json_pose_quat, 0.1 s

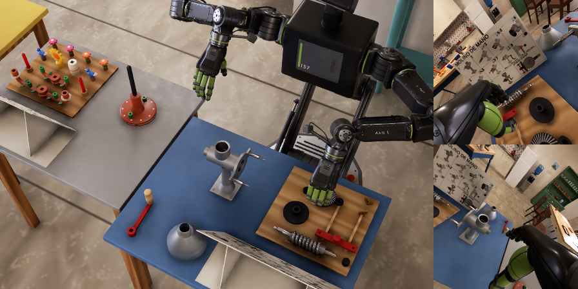R 414 -233 1143, 0 0 -100, 100 0 0, 96, tips 15 -12 123, 21 106 124, 4 106 125, -13 107 122, -28 104 102. L 528 189 977, -1 0 -100, -100 0 1, 44, tips 15 -18 124, 21 -77 125, 4 -78 125, -12 -80 122, -28 -82 109. Base. Camera 1481 428 2475, -51 -32 -80, -49 87 -3
{"right": {"position": [0.414, -0.233, 1.143], "rotation": [0.001, -0.708, -0.707, 0.000], "gripper": 0.096, "thumb": [0.015, -0.012, 0.123], "index": [0.021, 0.106, 0.124], "middle": [0.004, 0.106, 0.125], "ring": [-0.013, 0.107, 0.122], "little": [-0.028, 0.104, 0.102]}, "left": {"position": [0.528, 0.189, 0.977], "rotation": [0.006, 0.706, -0.708, -0.003], "gripper": 0.044, "thumb": [0.015, -0.018, 0.124], "index": [0.021, -0.077, 0.125], "middle": [0.004, -0.078, 0.125], "ring": [-0.012, -0.080, 0.122], "little": [-0.028, -0.082, 0.109]}, "base": [0.000, 0.000, 0.000]}

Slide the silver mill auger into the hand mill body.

{"right": {"rotation": [0.000, -0.707, -0.707, 0.000]}, "left": {"position": [0.570, 0.200, 0.943], "rotation": [0.003, 0.707, -0.708, 0.000], "gripper": 0.050, "thumb": [0.015, -0.014, 0.124], "index": [0.021, -0.079, 0.125], "middle": [0.004, -0.079, 0.125], "little": [-0.027, -0.082, 0.109]}}
